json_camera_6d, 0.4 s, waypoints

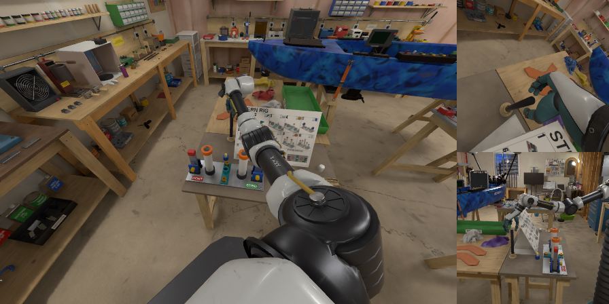R 18 -223 868, 0 68 73, -36 -68 64, 38, tips 15 21 124, 23 73 126, 6 73 125, -10 40 66, -21 39 60. Base. Head -41 47. Camera 1546, 0 -68 -73
{"arm": {"position": [0.018, -0.223, 0.868], "rotation": [-0.932, 0.263, -0.248, -0.361, -0.681, 0.637], "gripper": 0.038, "thumb": [0.015, 0.021, 0.124], "index": [0.023, 0.073, 0.126], "middle": [0.006, 0.073, 0.125], "ring": [-0.010, 0.040, 0.066], "little": [-0.021, 0.039, 0.060]}, "base": [0.000, 0.000, 0.000], "head": [-0.720, 0.817]}

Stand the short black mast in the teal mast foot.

{"arm": {"position": [0.019, -0.217, 0.875], "rotation": [-0.933, 0.263, -0.247, -0.361, -0.681, 0.637], "gripper": 0.038, "thumb": [0.015, 0.020, 0.124], "index": [0.023, 0.073, 0.126], "middle": [0.006, 0.073, 0.125], "ring": [-0.010, 0.040, 0.066], "little": [-0.021, 0.039, 0.060]}, "base": [0.000, 0.000, 0.000], "head": [-0.717, 0.818]}
